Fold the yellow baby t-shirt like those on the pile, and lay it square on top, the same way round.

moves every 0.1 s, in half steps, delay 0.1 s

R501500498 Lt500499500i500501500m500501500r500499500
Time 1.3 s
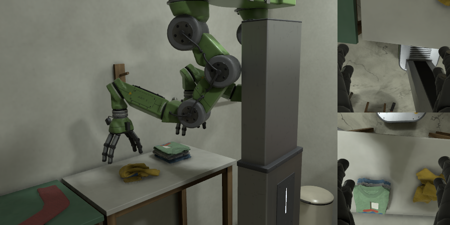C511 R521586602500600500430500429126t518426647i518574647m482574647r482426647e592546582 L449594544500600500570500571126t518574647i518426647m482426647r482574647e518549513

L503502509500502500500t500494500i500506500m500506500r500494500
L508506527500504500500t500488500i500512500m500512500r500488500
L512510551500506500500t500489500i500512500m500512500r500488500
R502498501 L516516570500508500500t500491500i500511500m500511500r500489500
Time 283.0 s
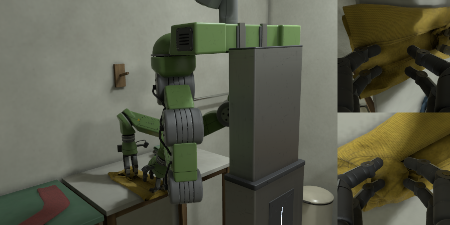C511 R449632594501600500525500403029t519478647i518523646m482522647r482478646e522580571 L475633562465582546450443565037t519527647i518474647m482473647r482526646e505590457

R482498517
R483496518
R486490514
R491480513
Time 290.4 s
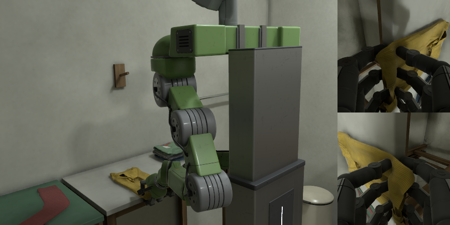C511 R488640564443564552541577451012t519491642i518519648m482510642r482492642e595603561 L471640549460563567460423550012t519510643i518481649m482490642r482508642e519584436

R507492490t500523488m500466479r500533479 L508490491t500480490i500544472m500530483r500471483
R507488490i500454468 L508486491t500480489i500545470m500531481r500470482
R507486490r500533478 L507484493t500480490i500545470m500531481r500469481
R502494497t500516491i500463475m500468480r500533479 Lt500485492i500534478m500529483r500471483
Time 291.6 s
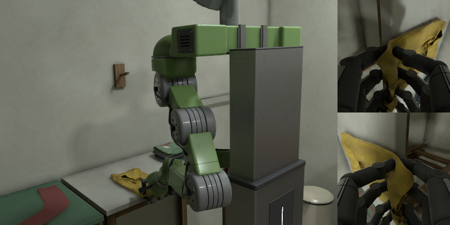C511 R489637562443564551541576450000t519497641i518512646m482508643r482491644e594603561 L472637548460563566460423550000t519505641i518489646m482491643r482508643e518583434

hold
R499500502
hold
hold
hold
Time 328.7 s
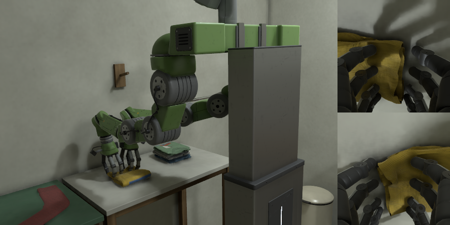C511 R445635615497599486559490420050t519467647i518533647m482533647r482467647e515566587 L428635603515599499441510580050t519533647i518467646m482467647r482533647e465570541

R503504499i500501500
hold
L504502498
hold
R504504498 L504504498
Li500501501
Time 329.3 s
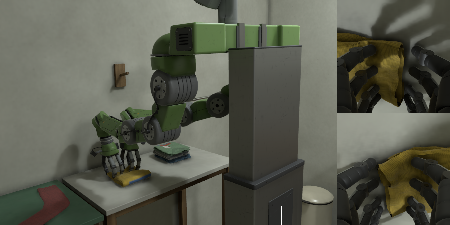C511 R445636616497599486559490420050t519467647i518533647m482533647r482467647e515565587 L428636603514599499441509580050t519533647i518467646m482467647r482533647e465570541

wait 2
Rt500502500i500498500m500497500r500502500 Lt500497500i500503500m500502500r500498500
R505504496t500506499i500492499m500492499r500508498 L505506496t500494499i500509499m500509499r500491499
R506504494t500513497i500482496m500482496r500519495 L506506494t500486497i500520495m500519495r500480495
R506504494t500523493i500468489m500469489r500532489 L507504493t500476492i500534488m500533488r500467488
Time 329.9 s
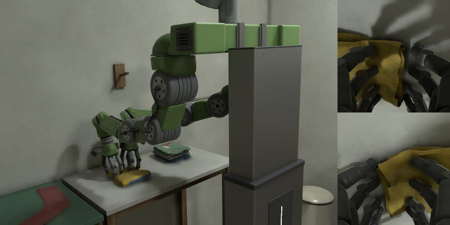C511 R445636615497599486559491420047t519469647i518532646m482531646r482469647e515566587 L428636603514599499441509580046t519531646i518468647m482469646r482530646e465570541

R505504496t500529488i500460482m500462482r500538482 L506504494t500477492i500533487m500531487r500469487
R506502494t500520493i500473489m500475489r500525489 L505502496t500488497i500517495m500515496r500485496
R506500494t500510497i500487496m500485495r500515495 L506500494t500496501i500505501m500506500r500493500
R507500493t500504500i500494500m500493499r500508499 L507502493t500500502i500500503m500501502r500499502
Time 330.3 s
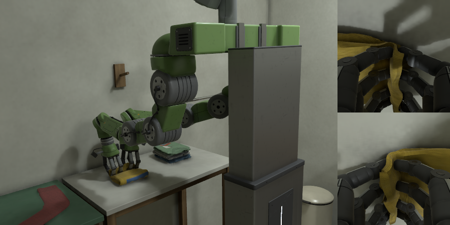C511 R446636614497599486559491420002t519489641i518507639m482508640r482492640e516567586 L429637602514599499441510580003t519512641i518493640m482491640r482509641e466571540

R507502493t500497503i500506504m500504503r500496503 L507504493t500505503i500492504m500494503r500506503
R507504493t500492504i500513506m500511505r500489505 L507506493t500507503i500487505m500489504r500511504
R506504494t500494504m500509505 L506506494t500504502i500488505m500492504r500508503
R507506493t500496502i500512505m500507503r500492503 L506506494t500503502i500489505m500494503
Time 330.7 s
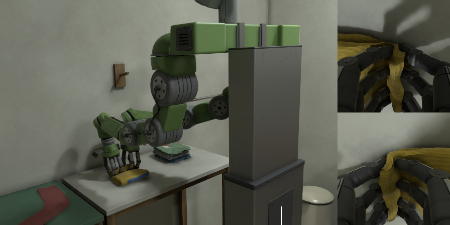C511 R447636614496599486559491420008t519485645i518509642m482512644r482488644e517568586 L430637601514599499441509580009t519516645i518490642m482486644r482514645e466572539

R507506493t500501501i500505504m500499501r500500501 L507506493t500500501i500495504m500500501r500498500
R508508491t500506498i500496500m500491497r500509497 L507508493t500495499i500504500m500509497r500490497
R508508491t500516493i500482493m500477490r500523490 L507508493t500483492i500520491m500526488r500474488
R507506493t500526487i500470483m500465480r500536480 L507506490t500473485i500533480m500538477r500463477
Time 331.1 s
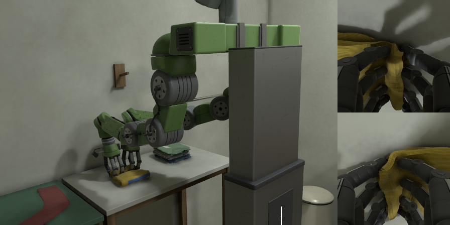C511 R447636613496599486559491420012t519484647i518512644m482515646r482484646e518569585 L430636600514599499441509580011t519516646i518488644m482484646r482515646e467572538

R505504496t500526485i500467478m500466477r500535477 L504504493501500498500t500474485i500534478m500535476r500465476
R505504496t500525485i500467478m500466476r500534477 L506504494
R507504493r500535477 L506506494m500534477r500465477
R507506493 L507506493
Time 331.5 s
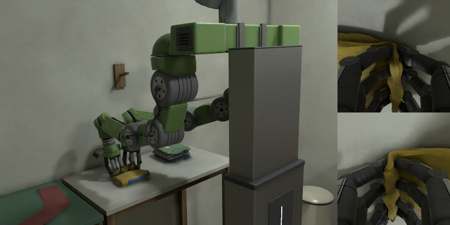C511 R448636612497599486559491420000t519491644i518507642m482508643r482492643e519570584 L431637599514599499441509580001t519510643i518493642m482491643r482509643e468573537

R507506493 L507506493
Rm500465476 L506504494
hold
L502506497
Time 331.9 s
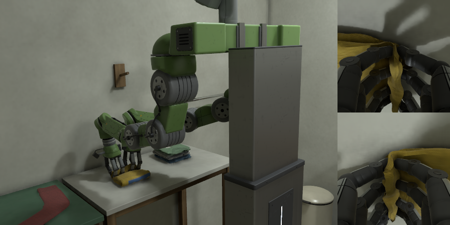C511 R449636611496599486559491420000t519491644i518507642m482508643r482492643e519571584 L431637598514599499441509580001t519510643i518493642m482491643r482509643e468574536

hold
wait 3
R505500496 L502502497
R505496496 L502498497
R504490498501500503500 L502490497502500501500
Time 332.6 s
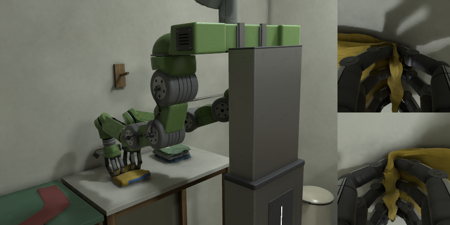C511 R449636611497599486559491420000t519491644i518507642m482508643r482492643e519571584 L431636598514599499441509580001t519510643i518493642m482491643r482509643e468574536

R504482498 L502482497
R507478497503502502500t500523487i500469480m500468479r500532479 L502476497503500502500
R507476497503502502500t500517491i500476487m500475486r500525486 L503474495503500502500m500535477
R507476493503500502500t500511495i500485493m500483492r500516492 L506476492503500502500
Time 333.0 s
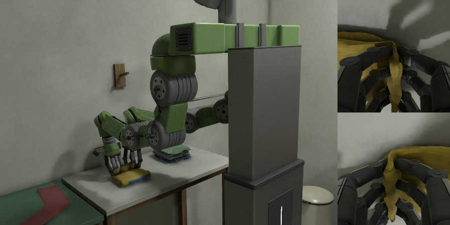C511 R449633611495599487559493419000t519491644i518507643m482508643r482492643e521572583 L431634598513599501441507580001t519510644i518493643m482491643r482509643e469573535

R508474491503500502500t500510496i500487495m500485494r500514494 L508476491503500502500
R508480491503500502500 L508480491503500502500r500465476
R506486494i500486494r500515493 L506484494
R504492498t500511495m500484492r500516493
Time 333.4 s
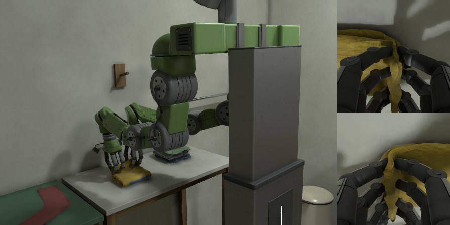C511 R450629610494599490558495419001t519490645i518507643m482508644r482492644e523574581 L432629597512599503441505581001t519510644i518493643m482492643r482509644e471574532

hold
L503498499
hold
hold
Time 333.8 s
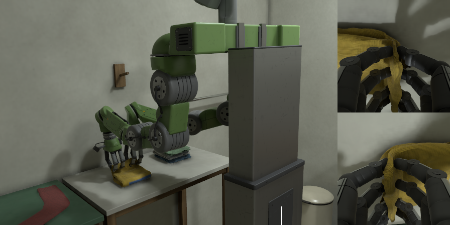C511 R450628609493599490559496419001t519490645i518507643m482508644r482492644e523574581 L432628597512599503441504581001t519510644i518493643m482492643r482509643e471573532

R504498498
hold
R504494498 L502494497502500501500
R504488498502500501500 L502490497
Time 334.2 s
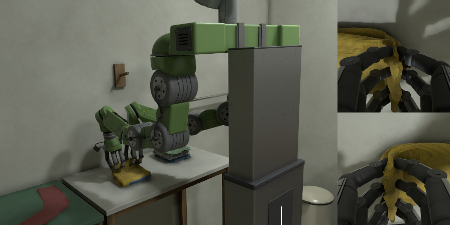C511 R450628609493599490559496419001t519490645i518507643m482508644r482492644e523574581 L433628596512599503441504581001t519510644i518493643m482492643r482509643e471573532

R505478496504500505500 L506480494503500502500
R507470493506498506500 L509468494507500504500
R511464491507498504500 L510460492508500506500
R511458491508500506500 L509456489507500507500
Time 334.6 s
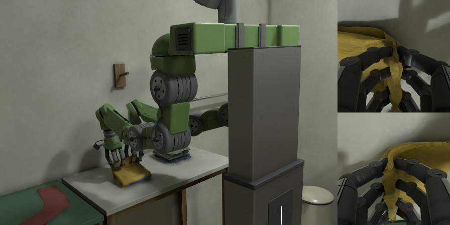C511 R451624609491599492559499419001t519490645i518507643m482508644r482492644e525575579 L433624596510599506441501581001t519510644i518493643m482492643r482509644e473573530

R510456492508500506500i500486494 L508456491507500507500
R509456494510500507500t500512495 L510456492508500506500
R509456497510500507500 L509454497510500507500
R510454499512498508500i500485493 L510454499512500508500
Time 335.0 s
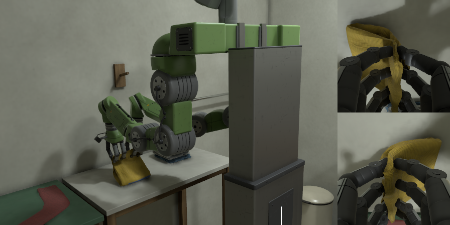C511 R453615607486599499559507420001t519490645i518507644m482508644r482492644e528575576 L435615594505599513441493580001t519510644i518493643m482492643r482509644e476573526

R511452502513498509500m500483492r500517492 L512454501513500509500
R511454502513500509500 L513452502512500511500i500534478
R511454505512500511500 L511452505512498511500
R509456511512498511500t500513494 L511454509515498510500t500475485
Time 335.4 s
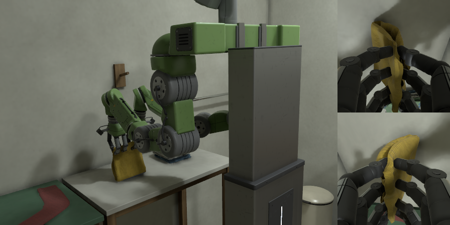C511 R454605608480598508559518421001t519490645i518507644m482508644r482491645e531575574 L436605595498598522442482579001t519510644i518493643m482492643r482509644e479573523

R509458518513498509500 L511460517513500509500r500464475
R508460524513500509500 L511460524512500511500i500533477
R509462530513500509500 L507462529512498511500
R509466533513498509500 L508464532513498509500
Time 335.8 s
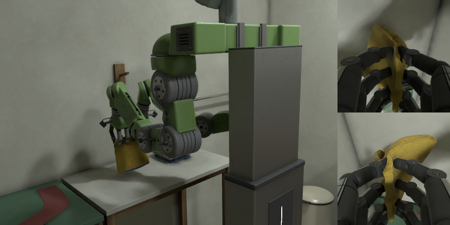C511 R455596612473595517557530424001t519490646i518507644m482508644r482491645e534575573 L438596598491595531443470576001t519510644i518493643m482492643r482509644e481573522

R510468535513498509500 L510468535513498509500
R508470539512498511500 L509470537512498511500
R508476542511498509500 L509476540511500509500
R509484544510500507500 L510482543510500507500
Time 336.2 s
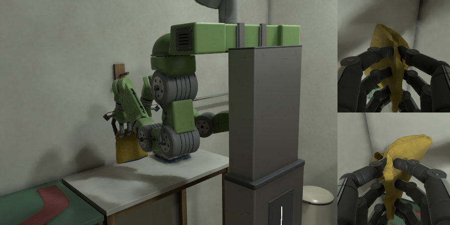C511 R457589620466591525556541428001t519490646i518507644m482508644r482491645e535575575 L439589606484591539444459572001t519510644i518493643m482492643r482509644e482572525

R508488546508500506500 L511488545508498506500
R508492546507498507500 L508492546508498506500
R509492547507498507500 L509494547508500506500
R509492547508500506500 L509492544509500508500
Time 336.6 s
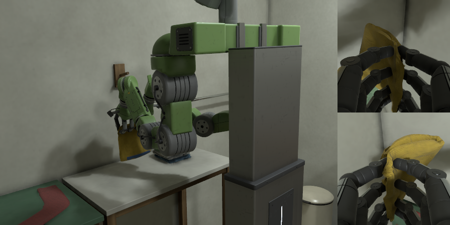C511 R458587630462587530555548431001t519490646i518507644m482508644r482491645e536576578 L441587616480587544445453569001t519510644i518493643m482492643r482509644e482572529

R507494543508500506500 L509492540507498507500
R506494535507500504500 L508492534507498504500
R505496525505500503500 L505496525505500503500
R504496515 L503496514
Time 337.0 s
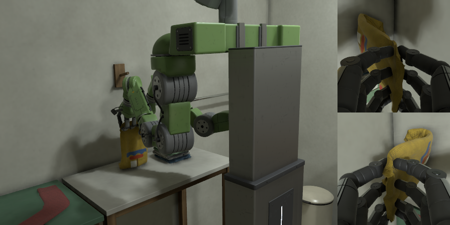C511 R459586639458584534553553434001t519490646i518507644m482508644r482491645e537576581 L442585626476584548447447566001t519510644i518493643m482493643r482510644e483572534

R504498505503500502500 L502498504503500502500
R503498499502500501500
hold
R501496498
